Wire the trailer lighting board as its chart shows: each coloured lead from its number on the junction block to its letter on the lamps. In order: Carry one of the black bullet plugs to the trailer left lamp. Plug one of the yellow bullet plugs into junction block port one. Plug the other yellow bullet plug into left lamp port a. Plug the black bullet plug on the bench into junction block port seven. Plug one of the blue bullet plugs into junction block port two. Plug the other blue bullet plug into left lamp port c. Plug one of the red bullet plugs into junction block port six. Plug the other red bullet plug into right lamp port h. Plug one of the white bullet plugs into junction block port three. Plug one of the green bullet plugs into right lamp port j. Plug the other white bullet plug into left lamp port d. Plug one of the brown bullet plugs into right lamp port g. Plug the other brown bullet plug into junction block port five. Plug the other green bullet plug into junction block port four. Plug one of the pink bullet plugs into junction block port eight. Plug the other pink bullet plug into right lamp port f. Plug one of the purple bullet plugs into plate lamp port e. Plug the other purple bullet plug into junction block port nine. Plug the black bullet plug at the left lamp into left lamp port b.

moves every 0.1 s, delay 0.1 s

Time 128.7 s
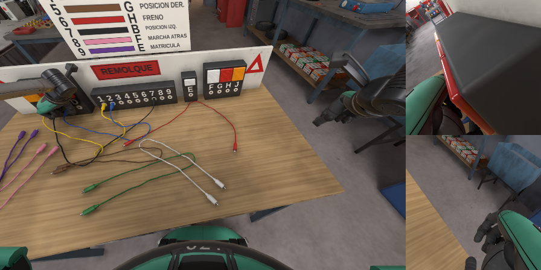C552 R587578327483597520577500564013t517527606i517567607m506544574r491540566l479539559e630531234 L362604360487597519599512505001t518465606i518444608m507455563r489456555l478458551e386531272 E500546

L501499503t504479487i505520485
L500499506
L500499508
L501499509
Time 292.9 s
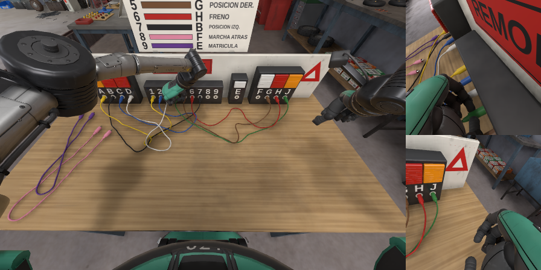C552 R588579328483597520576500564013t517527606i517567608m506543574r490540566l479539560e630533234 L472603377505598520600495497001t518465606i519444608m506454562r490457555l478458551e445531302 E500546

L500503494503499501500t499500500
L500504492504498501500t499500500
L500503493504498501500t499502500i499498500
L500502496
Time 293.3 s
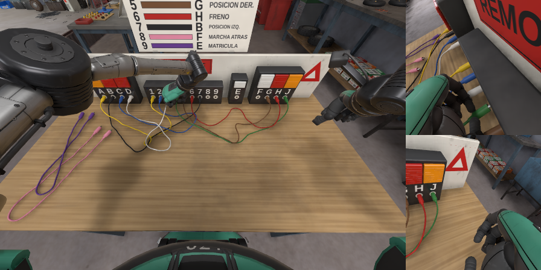C552 R588579328483597520576500564013t517527606i517567608m506543574r490540566l479539560e630533234 L472604375504597523600496498003t518466606i519443608m506454562r490457555l478458551e443530302 E500546

hold
hold
Lt500498501i500504500m500502512r500503511l501503509
Lt500496501i501505500
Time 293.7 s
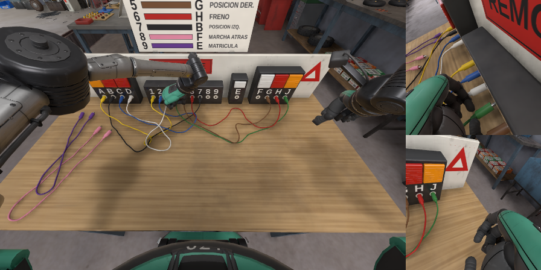C552 R588579328483597520576500564013t517527606i517567608m506543574r490540566l479539560e630533234 L472604374504597526600497499006t517468606i518441608m506454562r490457555l478458551e442530302 E500546

Lt500496500i501505500
Lt500496500i501505500
Lt500500499i500501499
Lt501491495i502510494m500500499r500499498l500499498
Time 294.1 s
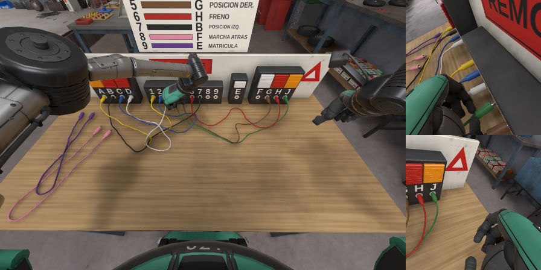C552 R588579328483597520576500564013t517527606i517567608m506543574r490540566l479539560e630533234 L472604374504597526600497499000t517466607i519445609m506457574r490460566l479461560e442530302 E500546

Lt502482489i503517488m500500497r500500497l501500497
hold
Lt503482490i502518487m500500497r500500497l501499497
Lt504481488i504520484m500500497r500500497l501500497
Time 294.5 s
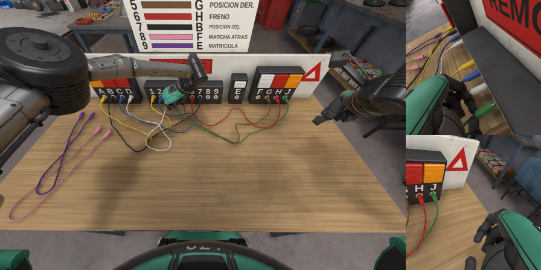C552 R588579328483597520576500564013t517527606i517567608m506543574r490540566l479539560e630533234 L472604374504597526600497499000t517464606i519445609m506456571r490460563l479461557e443530302 E500546

Lt504480487i505522482m500500497
L499498501m500500497r500500497l500500498
L499497503t503482489i505520484m500500497l500500498
L499497506t503486492i504517488m500500497r500499497l500500498
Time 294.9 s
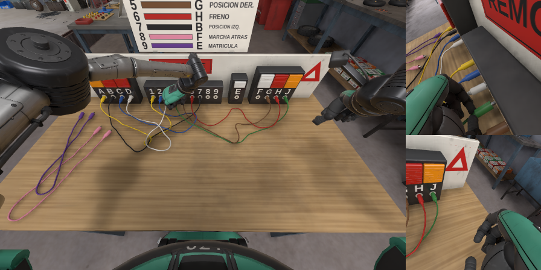C552 R588579328483597520576500564013t517527606i517567608m506543574r490540566l479539560e630533234 L472604374504597525600497498000t517463605i519446610m507456568r490460560l479461554e443530302 E500546

L500498508m500500497r500499497l500499498
L501499508501500500500t503484491i504518486m500500497
L501499508t504482489i505520484m500499498r500499498
L500500508t504480488i505522483m500499498r500499499l500499499
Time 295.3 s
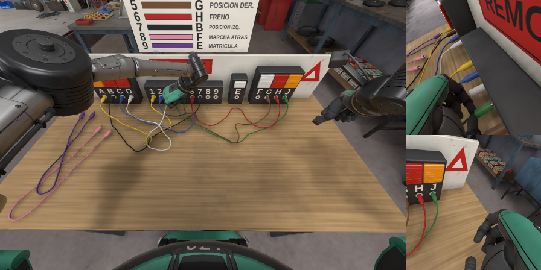C552 R588579328483597520576500564013t517527606i517567608m506543574r490540566l479539560e630533235 L473604376504597525600497498000t516462605i519446610m507456564r490459557l479460552e444530303 E500546

L499500507t504479487i505523482m500499499r500498499
L498499506i506523481l500499499
hold
hold
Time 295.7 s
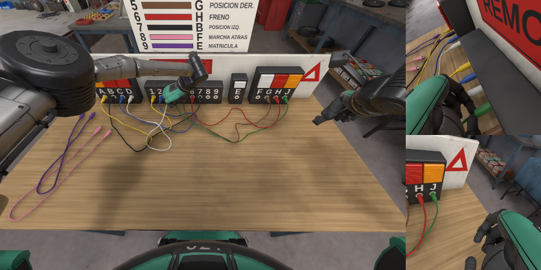C552 R588579328483597520576500564013t517527606i517567608m506543574r490540566l479539560e630533235 L472604377504597526600497498000t516462605i518445610m507455563r490457556l478459551e444531303 E500546

L500499506
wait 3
L500499503
L500499500t504484490i505519486
L500500499t501494497i501507496
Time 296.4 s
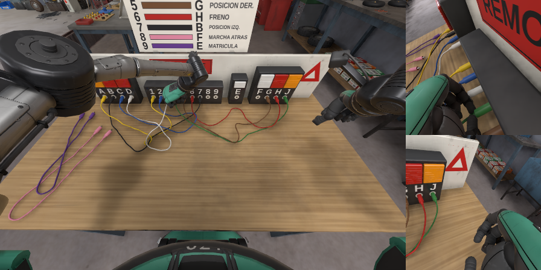C552 R588579328483597520576500564013t517527606i517567608m506543574r490540566l479539560e630533235 L472604376504597526600497498000t516462605i518445610m507455563r490457556l478459551e444530303 E500546

Lt500501500i500499500
hold
Lt500502500i500498500
Lt500503500i500498500
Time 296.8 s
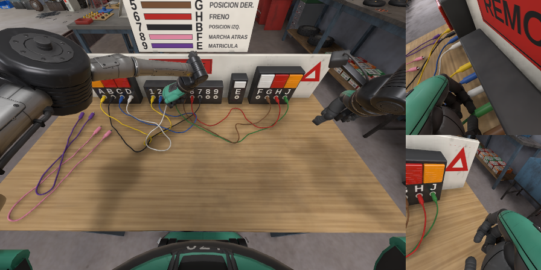C552 R588579328483597520576500564013t517527606i517567608m506543574r490540566l479539560e630533234 L472604376504596526600497498000t516463606i518444610m507455563r490457556l478459551e443530302 E500546

Lt500506501i499494499m500500502r500501501l500501501
Li499494498m500501506r500503503l501503503
Lt501504501m500502507r500502506l500501504
Lt502503501i500497499m500501507r500501504l501501503
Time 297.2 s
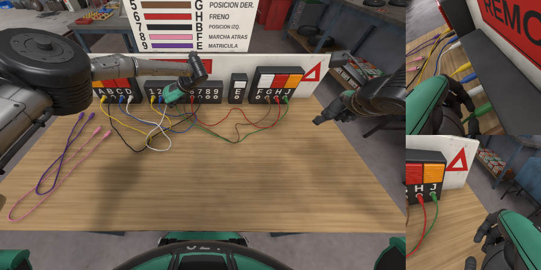C552 R588579328483597520576500564013t517527606i517567608m506543574r490540566l479539560e630533234 L473604376504597526600497498005t516467606i518440609m507456565r490459557l478460552e443530302 E500546

L499500500i500498499m500500506r500500503l500500506
L499499500m500499503r500500502
L499496499t501501500i500499500m500500502r500500502
L499490496m500500501r500500502
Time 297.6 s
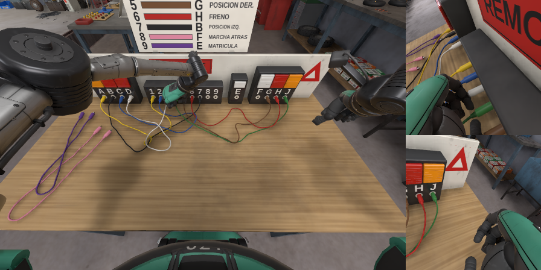C552 R588579328483597520576500564013t517527606i517567608m506543574r490540566l479539560e629533234 L472603376504597526600497498007t518470607i518438607m507457573r490460562l478461558e443530302 E500546

L498485493t500498500i500501501r500500502l501500501
L495481488500501500500t500497500i500502501r500500502
L488481483500503500500t499503500i499496501r500500502
L473482476500507500500i499495500
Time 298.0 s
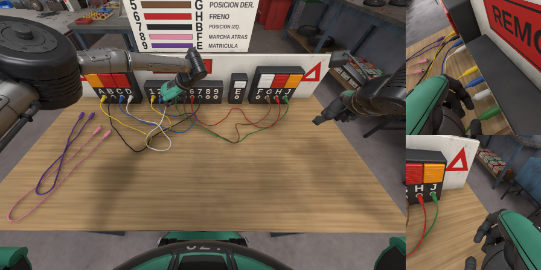C552 R588579328483597520576500564013t517527606i517567608m506543574r490540566l479539560e629533234 L471597372504596526600497497006t518468607i518438608m507457574r490460565l479461560e436524301 E500546

L458485472499511501500
L447489471499514501500
L444494473499515501500
L443497475499515500500
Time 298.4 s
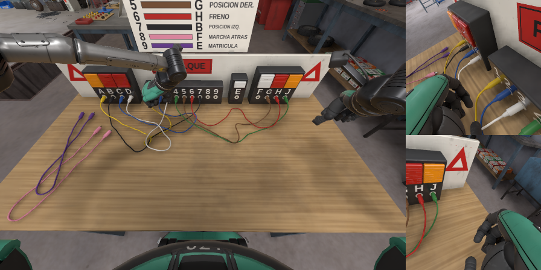C552 R588579328483597520576500565013t517527606i517567608m506543574r490540566l479539560e630533234 L454592361507596526598498482013t517473607i517433608m507457574r490460566l479461560e412516292 E500546

L443500477499515500500
L442503478500515500500e441511452
L442505479500514501500e445524446
L442506479500514501500e451527441
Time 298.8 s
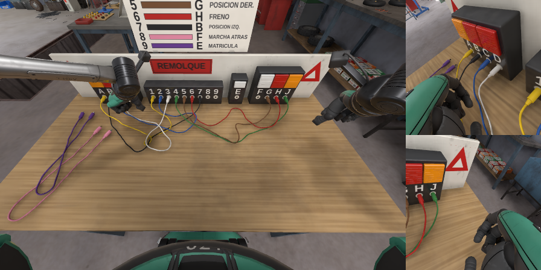C552 R588579328483597520576500565013t517527606i517567608m506543574r490540566l479539560e629533234 L435592354511596524593498464013t517473607i517433608m507457574r490460566l479461560e394517279 E500546

L442509480500513501500e460528439
L442510481500512500500
L444513482500511500500
L454512485500508500500
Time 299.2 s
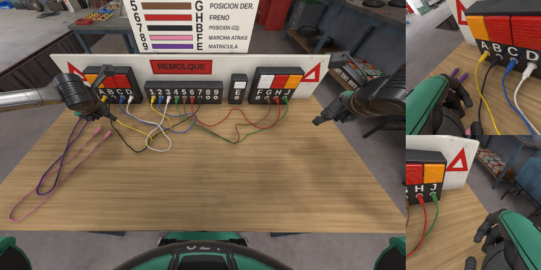C552 R588579328483597520576500565013t517527606i517567608m506543574r490540566l479539560e630533234 L412596346514597522585499447013t517473607i517433608m507457574r490460566l479461560e377527255 E500546

L465513489500504501500
L479512493
L488511497
L496506499
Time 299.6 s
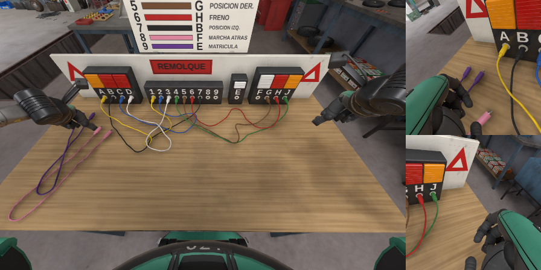C552 R588579328483597520576500564013t517527606i517567608m506543574r490540566l479539560e630533234 L397601341515597521581500441013t517473607i517433608m507457574r490460566l479461560e374533241 E500546

hold
hold
hold
L501512502
L502524503
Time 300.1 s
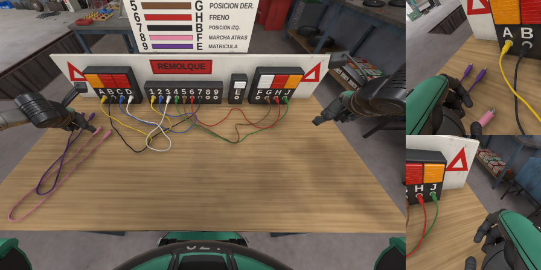C552 R588579328483597520576500564013t517527606i517567608m506543574r490540566l479539560e630533234 L396602341515597521581500441013t517473607i517433608m507457574r490460566l479461560e373533241 E500546

L502527503
L501519502
L501512501
L500508500
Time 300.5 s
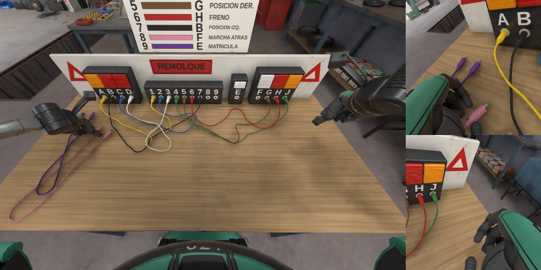C552 R588579328483597520576500564013t517527606i517567608m506543574r490540566l479539560e630533234 L396611342515597521581500441013t517473607i517433608m507457574r490460566l479461560e374533245 E500546

hold
L500501500
hold
hold
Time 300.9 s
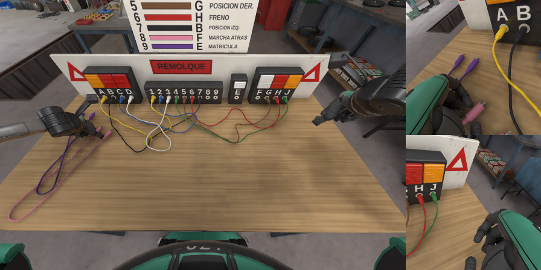C552 R588579328483597520576500564013t517527606i517567608m506543574r490540566l479539560e629533234 L396613342515597521581500441013t517473606i517433608m507457574r490460566l479461560e375533247 E500546

Lt500495500i500505500
hold
hold
L500501500i500505500
Li501505500
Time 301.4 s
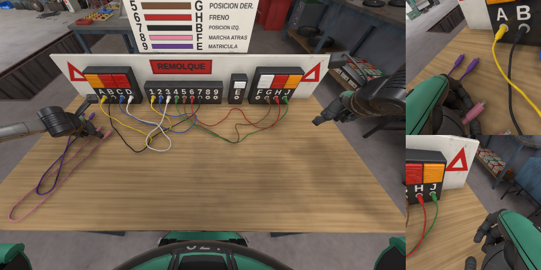C552 R588579328483597520576500564013t517527606i517567608m506543574r490540566l479539560e629533234 L396613342515597521581500441006t517468606i518438608m507457574r490460566l479461560e374533247 E500546

Lt500499500i501505500
L500500500i500501500
L500498499t501494497i501507496m500500499r500500499l500500499
L499495499t502485492i503514491m500500497r500500497l500500497
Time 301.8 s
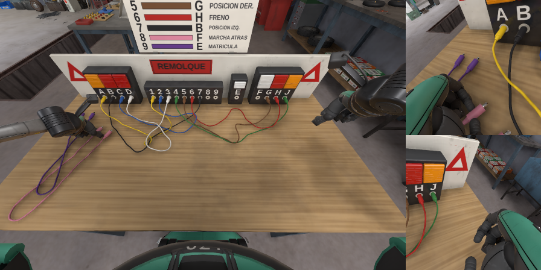C552 R588579328483597520576500564013t517527606i517567608m506543574r490540566l479539560e630533234 L396613342515597521581500441004t517468606i519441608m507457574r490460566l479461560e375533247 E500546

L499490499t502483490i503516489
L499485498t501488494i502511494m500500497r500500497l501500497
L499481498t501491497i501508497m500500497r500500497l501499497
L498478498t502492497i501508497m500500497
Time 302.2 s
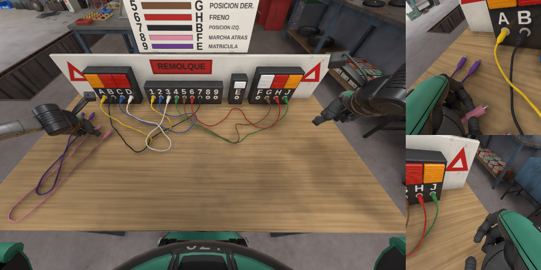C552 R588579328483597520576500564013t517527606i517567608m506543574r490540566l479539560e630533234 L396609341515597521581500441000t517465605i519444606m507456570r490460562l479461556e374533243 E500546

L498477498m500500497r500500497l500500498
L498482498i502509495m500500497r500500497l500500498
L500491499
Lm500500497r499499498l500499498
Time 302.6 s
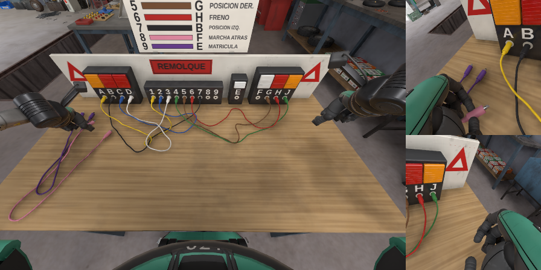C552 R588579328483597520576500564013t517527606i517567608m506543574r490540566l479539560e630533234 L395601341515597521581500441001t517465606i519443608m507456567r491460559l479460554e373533240 E500546

hold
hold
L506490499500501500500m500499498r500499499l500499499
L516481497500503500500
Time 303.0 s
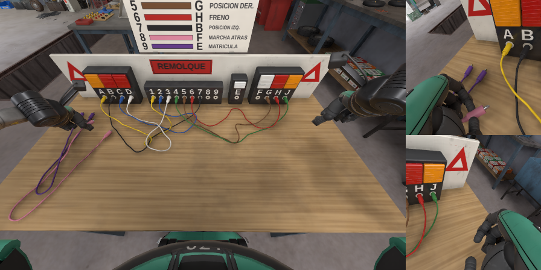C552 R588579328483597520576500564013t517527606i517567608m506543574r490540566l479539560e630533234 L396601341515597521581500441001t517465606i519443607m507456564r490459557l479459552e373533240 E500546

L534478494500507500500
L550483491499511500500r500498499
L559489490499514500500
L561494490500514500500t503489494i502511494
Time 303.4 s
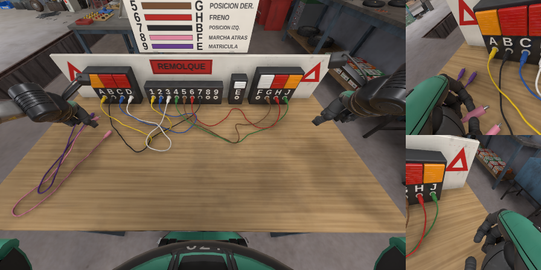C552 R588579328483597520576500564013t517527606i517567608m506543574r490540566l479539560e630533234 L407594339517597519576500434001t517465606i519443607m507455562r490458556l478459551e373532241 E500546

L561498490500514500500t503487493i502513493
L561500490499513500500i501512493m500499500e508490531
L561502490499513500500t503490495i498509494l500499499
L561503490500513500500t503488494i502511493
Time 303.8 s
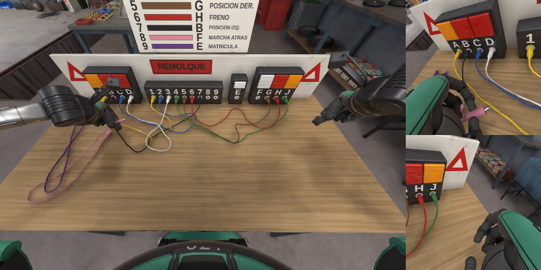C552 R588579328483597520576500564013t517527606i517567608m506543574r490540566l479539560e630533234 L432593334519597515562500421001t517465605i519444607m507455562r490457556l478458551e376530250 E500546

L562505489500513500500t503486492i503513492
L561507489499513500500t502484491i503515491
L561508489499512500500t503482489i504517489
L561510489500511500500t503480488i504518487e534495546
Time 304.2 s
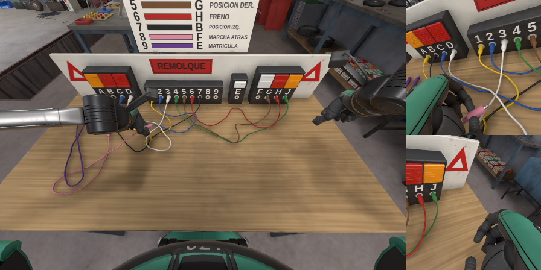C552 R588579328483597520576500564013t517527606i517567608m506543574r490540566l479539560e630533234 L459595329521597511545500411001t518465605i519444607m507455562r490457556l478458550e386526271 E500546

L561512489500511500500
L560513490500511500500
L558516490500510500500
L556519490500508500500
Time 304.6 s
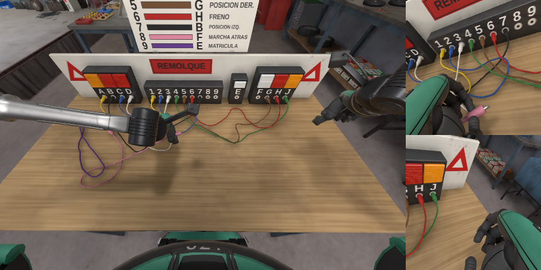C552 R588579328483597520576500564013t517527606i517567608m506543574r490540566l479539560e630533234 L480599325521597507533500406000t518465605i519444607m507455562r490457556l478458550e398526284 E500546

L546521491500505500500
L533519494
L519516497
L509513498t503483490i503517489
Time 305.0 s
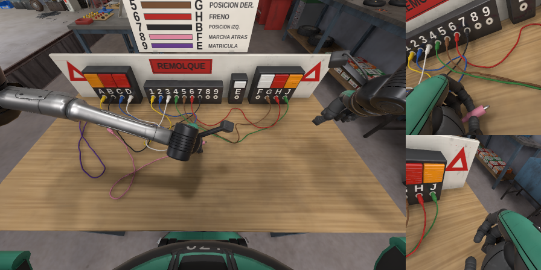C552 R588579328483597520576500564013t517527606i517567608m506543574r490540566l479539560e629533234 L499607322521598506526500403000t518464605i519444607m507455562r490457556l478458550e415532295 E500546

L502510499t503487493i503513492
L500508499t502491496i501509495m500500499r500499499
L499506500t502492496i502508495
L500504500
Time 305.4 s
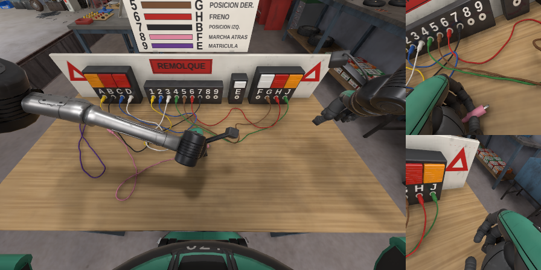C552 R588579328483597520576500564013t517527606i517567608m506543574r490540566l479539560e630533234 L502612321522597506526500403001t518465606i519444608m507454562r490456555l478458550e418535297 E500546

Lm500500501r500501500
hold
hold
Lt501496498i500505498
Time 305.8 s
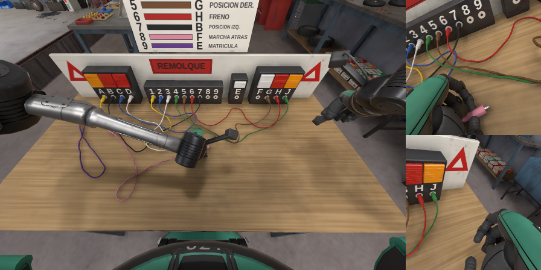C552 R588579328483597520576500564013t517527606i517567608m506543574r490540566l479539560e630533234 L502613321522597506526500403001t518465605i520443608m507455562r490457555l478457550e418536297 E500546

Lt500500501i500501500m500500499r500499500
Lt500501500i500499500
Lt500502499i500499499
Lt500502499i500498499
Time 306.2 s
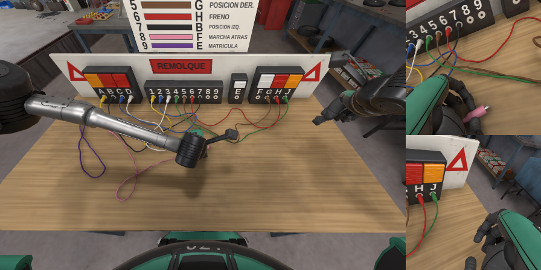C552 R588579328483597520576500564013t517527606i517567608m506543574r490540566l479539560e630533234 L502613321522597506526500403003t518466607i520442608m507454562r490456555l478457550e418535297 E500546

Lt500503500i500498500
Lt499508502i499491500m500501505r500502503l500500502
Lt499505501i498493500r500504504l501502505
Lm500502509r500502504l501503506
